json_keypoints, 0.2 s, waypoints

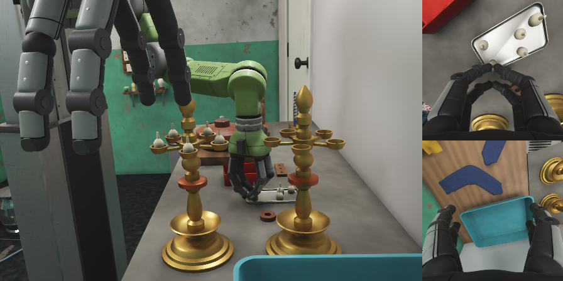R 385 -513 342, 0 0 -100, 0 100 0, 126, tips 18 -74 147, 18 74 147, -18 74 147, -18 -74 147. L 357 39 36, 0 0 -100, 97 -24 0, 0, tips 18 8 146, 18 -8 146, -18 -6 145, -18 6 145. Base. Camera 540 -766 391, -31 91 -27, 95 31 -6
{"right": {"points": [385.3, -512.7, 461.9, 385.4, -585.9, 342.0, 385.4, -439.8, 341.8], "thumb": [18.5, -73.8, 146.7], "index": [18.4, 73.7, 146.7], "middle": [-18.4, 73.7, 146.7], "ring": [-18.4, -73.7, 146.7]}, "left": {"points": [356.9, 39.6, 155.7, 366.8, 37.0, 35.7, 347.3, 41.8, 35.6], "thumb": [18.3, 8.2, 146.2], "index": [18.4, -7.8, 146.3], "middle": [-18.4, -6.5, 145.3], "ring": [-18.4, 6.0, 145.5]}, "base": [0.0, 0.0, 0.000]}

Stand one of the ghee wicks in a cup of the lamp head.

{"right": {"points": [385.5, -512.5, 462.2, 385.3, -585.5, 342.1, 385.3, -439.4, 342.3]}, "left": {"points": [357.6, 38.9, 159.5, 367.0, 37.0, 39.5, 347.6, 41.8, 39.6], "thumb": [18.3, 3.1, 144.4], "index": [18.4, 0.8, 143.7], "middle": [-18.4, 0.6, 143.3], "ring": [-18.4, 0.4, 143.3]}, "base": [0.3, -0.3, 0.000]}
